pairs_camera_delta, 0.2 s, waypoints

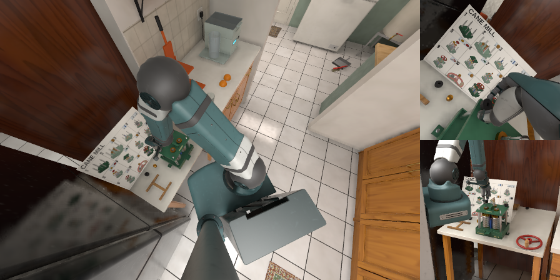R -304 47 802, 0 44 90, -89 -41 20, 18, tips 17 24 125, 15 70 125, 7 43 74. Base. Camera 929, 0 -44 -90

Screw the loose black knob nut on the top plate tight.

position x=+0 y=+0 z=+0 rotation rx=+0.0 ry=+0.1 rz=+0.0 grip=-11 thumb thumb_x=-19 thumb_y=+9 thumb_z=+0 index index_x=+18 index_y=-9 index_z=+0 middle middle_x=+0 middle_y=+0 middle_z=+0 | base forward=-1 left=+0 turn_left=+0.0
